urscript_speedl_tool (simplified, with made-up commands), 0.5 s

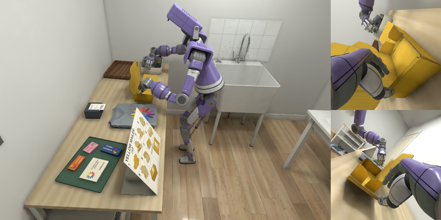R -136 870 1857, -22 81 -54, -7 -56 -82, 30, tips 15 24 124, 21 69 125, 4 69 125, -12 70 122. L -182 893 1449, -48 86 17, -9 14 -99, 36, tips 15 -21 124, 21 -71 125, 4 -72 125, -13 -72 122. Base. Camera 1796, 2 60 80, 100 -3 0

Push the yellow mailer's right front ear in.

right: speedl(in_tool([0.000, 0.000, 0.000, 0.00, 0.00, 0.00]), a=5)
right: rq_move(175)
right: set_thumb([0.000, 0.000, 0.000])
right: set_index([0.000, 0.000, 0.000])
right: set_middle([0.000, 0.000, 0.000])
right: set_ring([0.000, 0.000, 0.000])
left: speedl(in_tool([0.019, -0.124, -0.032, 0.23, 0.63, -0.06]), a=5)
left: rq_move(122)
left: set_thumb([0.000, 0.018, 0.001])
left: set_index([0.000, -0.019, 0.001])
left: set_middle([0.000, -0.018, 0.001])
left: set_ring([0.000, -0.017, 0.000])
set_base([0.000, 0.000, 0.000])
